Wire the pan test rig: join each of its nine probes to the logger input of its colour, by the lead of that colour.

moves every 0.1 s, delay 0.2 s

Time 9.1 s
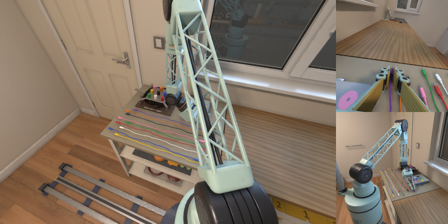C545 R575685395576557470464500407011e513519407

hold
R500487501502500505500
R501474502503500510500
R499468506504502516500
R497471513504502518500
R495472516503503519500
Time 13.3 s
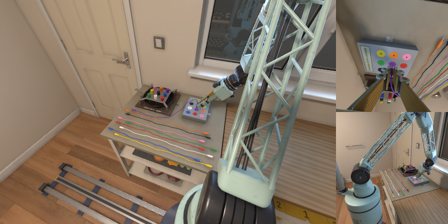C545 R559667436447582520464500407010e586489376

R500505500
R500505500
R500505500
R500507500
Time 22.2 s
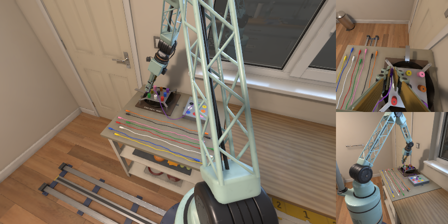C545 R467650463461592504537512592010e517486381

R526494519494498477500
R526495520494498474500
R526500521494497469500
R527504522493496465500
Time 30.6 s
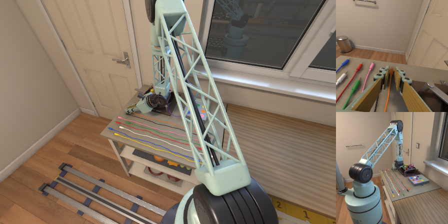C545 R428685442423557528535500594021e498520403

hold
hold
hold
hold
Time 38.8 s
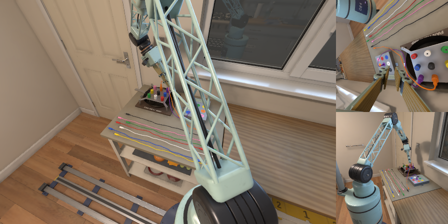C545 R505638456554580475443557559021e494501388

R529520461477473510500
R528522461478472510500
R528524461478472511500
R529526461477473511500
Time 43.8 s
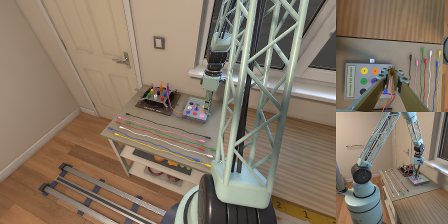C545 R565658416499599489456490411010e554473366

R506502515509499517500
R506504515510499517500
R505506516510499518500
R505510517511499520500
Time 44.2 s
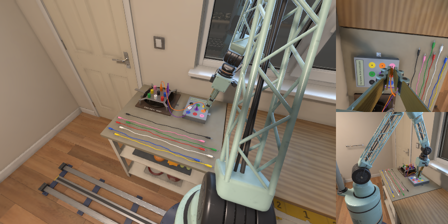C545 R568658423476597502461492408010e567474364

R506513518512499521500
R506517516510500517500
R504520510507500511500
R500516505504500505500
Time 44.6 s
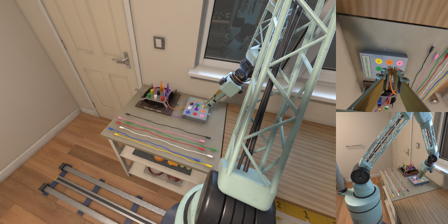C545 R570662430452586514464496407010e585482369

R499507501502501502500
R499501499
hold
hold
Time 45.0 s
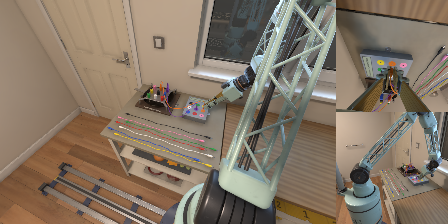C545 R571667432445582519464498407010e594491373

hold
hold
R500503500
R500506500
R500507500
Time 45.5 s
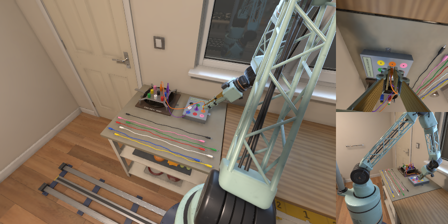C545 R571667432446582519464498407010e594490373

R500505499
R500505500
R500505500
R500507500
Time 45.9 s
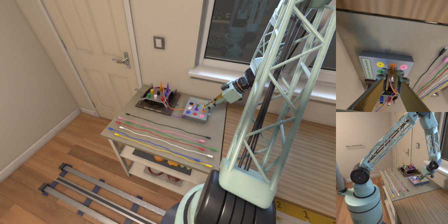C545 R571670432445582519464497407010e595492375

R500508500
R500509500
R500509500
R499511500
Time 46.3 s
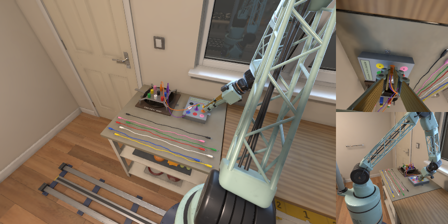C545 R571672432445581519464498407010e596494376

R499509500
R499509500
hold
R499504500
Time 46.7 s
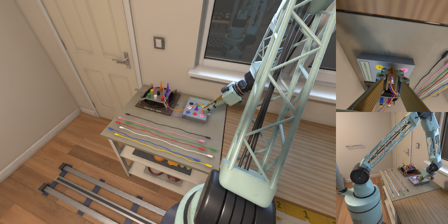C545 R571673432444581520464498407010e598496377

R499500500
R498499500
hold
hold
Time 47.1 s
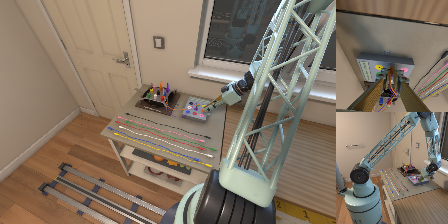C545 R572673432445581519464497407010e597495377

hold
R500499500500499501510
hold
hold
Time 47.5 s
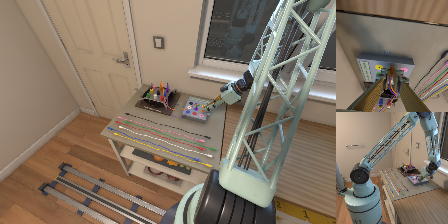C545 R571673432446582519464498407010e596495377

hold
R500500500
hold
R501494500
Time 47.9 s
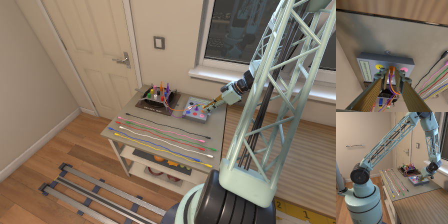C545 R571673432446582518465498406021e596495377

R504481499
R506466496499500498500
R507454492497500495500
R502457487493499490500
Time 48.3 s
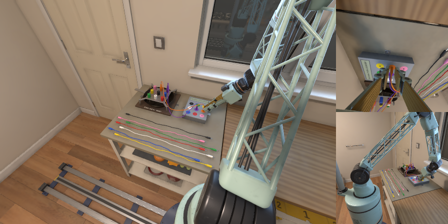C545 R572670432445582518465498406021e596492374

R495471484489498485500
R489486484487498482500
R488494484487497481500
R487498484487497481500
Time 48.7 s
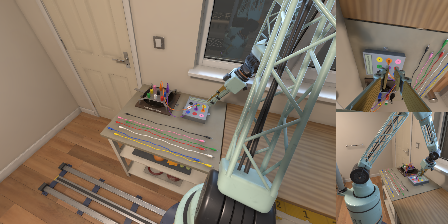C545 R573653427457589511465494407021e583477362

R486502484487498481500
R485504482488498480500
R484507480488497479500
R483511478489497478500
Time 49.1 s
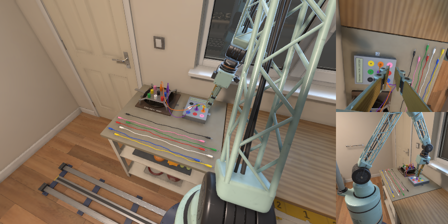C545 R567652419482598493464487407021e565471361

R482514477491498477500
R481516474493498477500
R481519474495497478500
R481521473496497478500
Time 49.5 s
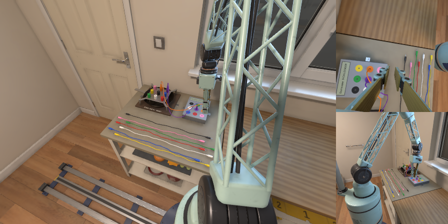C545 R560656410512597479462485409021e546473367

R481523472498497479500
R480525471499497480500
R484522474499498483500
R487517480500498487500
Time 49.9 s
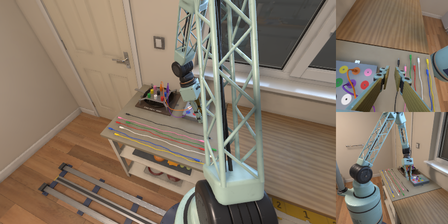C545 R552664398543587476462493408021e523481376

R494509488500499493500
hold
R501500499
hold
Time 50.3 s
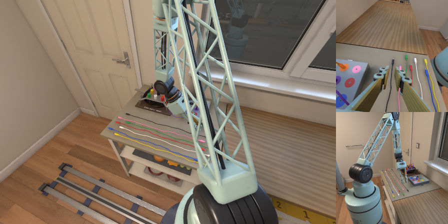C545 R547672390560577478465501406021e504492383

R500501500499500500500
R508505497498500496500
R517511493497500491500
R525517490495500487500
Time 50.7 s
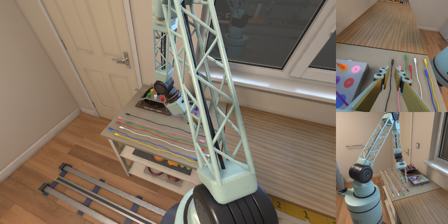C545 R547672389560577477464500407021e504492383

R529520489494500485500
R524519491495500487500
R516515493498500492500
R510512495499499496500
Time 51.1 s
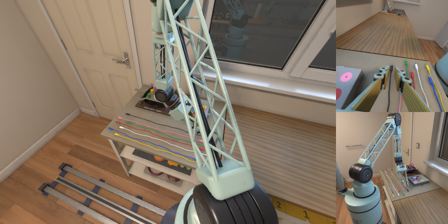C545 R557678385571564472464499407021e501507395

R507512497500499498500
R504508498500500499500
R501503499
hold
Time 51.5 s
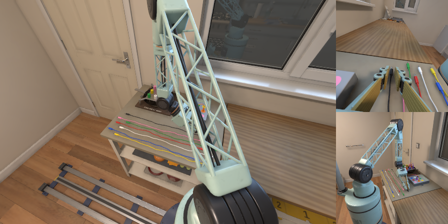C545 R562684383576558470464500407021e500518402

R499500500500500500479
hold
hold
hold
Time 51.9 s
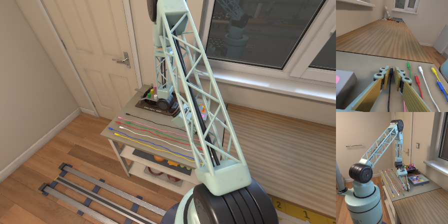C545 R562685383576557470463500407020e500519403

hold
hold
R501487501502500505500
R502473503503500510500
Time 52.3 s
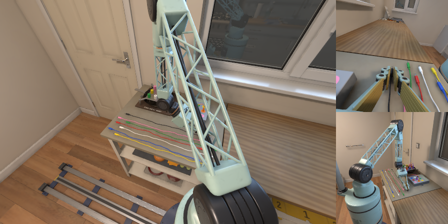C545 R562685383576557470463500407010e500519403

R501467508504501514500
R499469515503502515500
R498470519502502515500
R496470526503502517500
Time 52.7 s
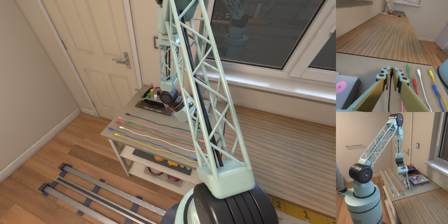C545 R563676385569567473464499407010e508502393

R495470536503503520500
R494470543502503522500
R493472545502503523500
R492474546504503524500
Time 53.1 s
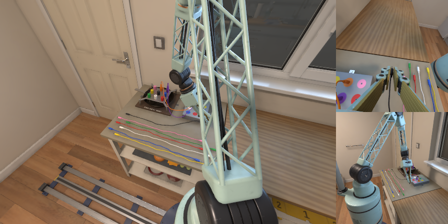C545 R561663396549583474462493408010e525482377

R493477547506502525500
R493480548508502526500
R493486547510503527500
R493491544512503527500
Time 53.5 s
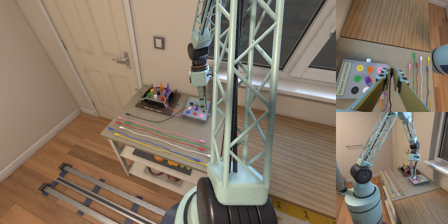C545 R558651415517596476463484409010e541473368

R494497540514503525500
R495501536516503523500
R495506534516503522500
R495508532516503521500
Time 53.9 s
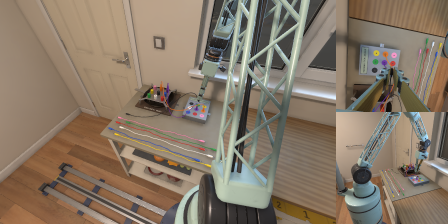C545 R555646434481598490466484407010e557474367

R496514529514503519500
R497522523512503516500
R497530516509502511500
R497534508505502506500
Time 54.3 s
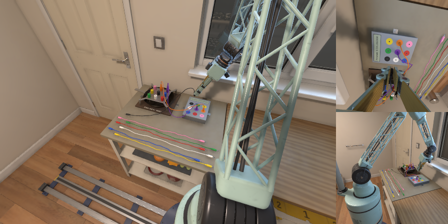C545 R553649448455589510466494406010e570480371

R498534502
R499531499
R500521499
R500509500
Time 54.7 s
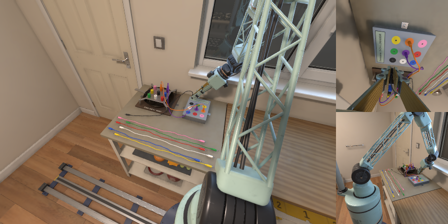C545 R552662453446582518465497406010e578491381

R499502499500500500500
hold
hold
hold
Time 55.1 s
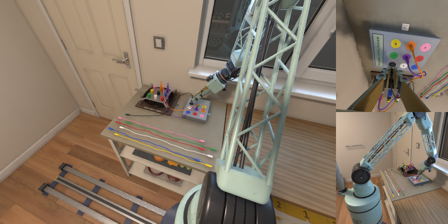C545 R552667453446582519464498407010e579494384

R500503500
R501505500
R501506500
R500505500
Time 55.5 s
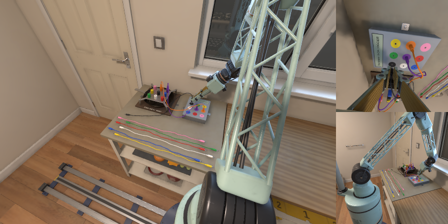C545 R552668453446582519464498407010e579495384

R500505500
R500505500
R500506500
R500509500
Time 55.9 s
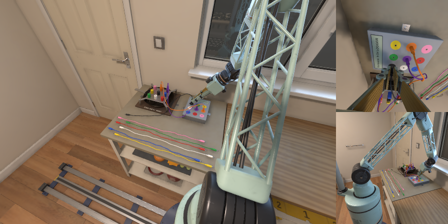C545 R552670452446582519464498407010e580496385

R500510500
R500510500
R499511500
R499510500
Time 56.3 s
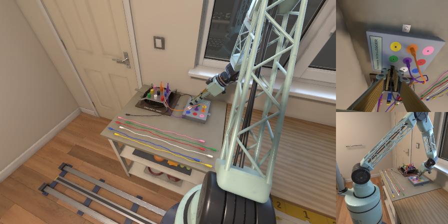C545 R552672453445581519464498407010e581498387

R499509500
R499508500
R499504500
R499500500
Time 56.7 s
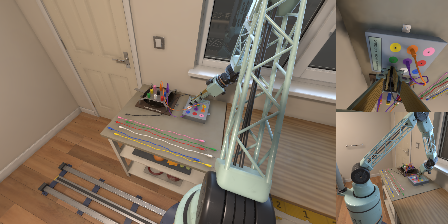C545 R553674453444581519464498407010e582499388

R499499500
hold
hold
R499500500500500501510
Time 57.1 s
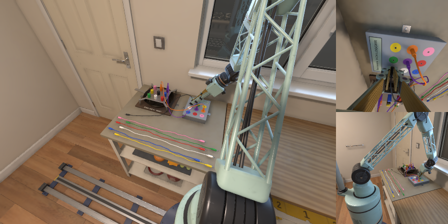C545 R552673452446582518464498407010e580498387

hold
hold
R500500500
R501498500
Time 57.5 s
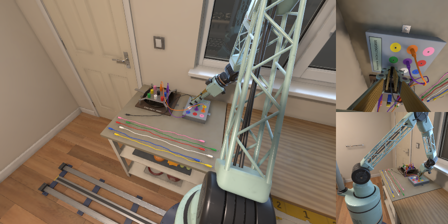C545 R552673452446582519464498407013e580498387

R503486499
R505472498
R504455495498503501500
R499447494495507502500
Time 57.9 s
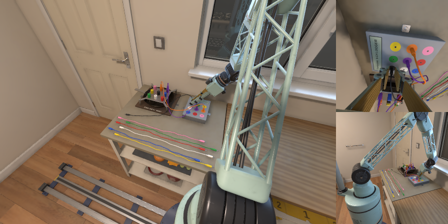C545 R553671452446582519464498407021e580497385

R482454492488516504500
R463468491481525507500
R453480491478529509500
R452483490479529509500
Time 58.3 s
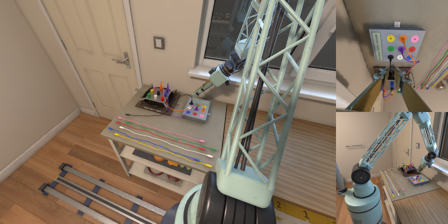C545 R551651450446582519452489413021e575483373

R451487490478529509500
R451489490478529509500
R452493491478529509500
R452497491478529509500
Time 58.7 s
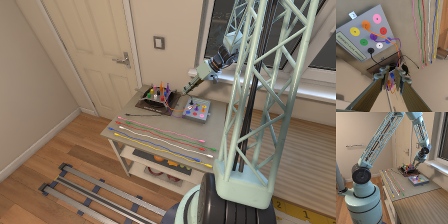C545 R531643446445581518424459450021e562476368

R452503491478529509500
R452507491478529509500
R452510490478528508500
R452514491478528508500
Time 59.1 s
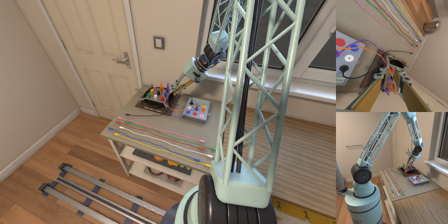C545 R510642442443581516419442503021e551473367

R452518491478529508500
R452520490477529508500
R452522490477528508500
R453525491478528508500
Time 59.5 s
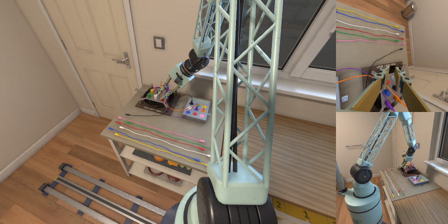C545 R489648438441580515438444555021e539476371

R453528491478529507500
R453529490477529507500
R453530491477528507500
R456530492479526507500
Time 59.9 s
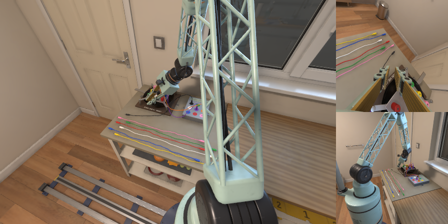C545 R468658434439578514475465590020e525482378

R465524493484520505500
R477516495489514504500
R489508498494507503500
hold
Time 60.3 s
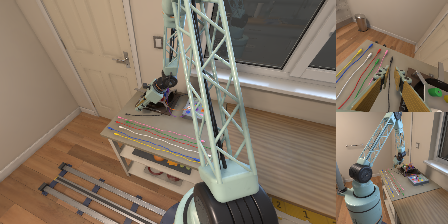C545 R450670430438577512513495599021e511492385

R500500500
hold
R498502500
R490507502501500505500
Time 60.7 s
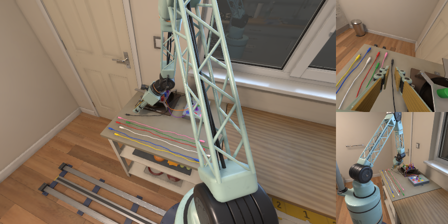C545 R447672430437577512519500598021e509494387

R480513504502500510500
R472518507503500515500
R469519506503499516500
R477518506503500513500
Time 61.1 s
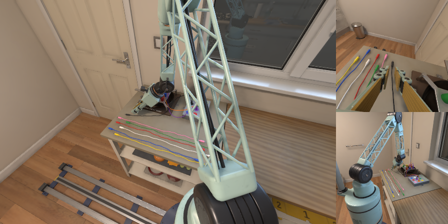C545 R443675430432572513519500598021e507499391

R485514503502500509500
R491512502
R493512501501500502500
R496507500
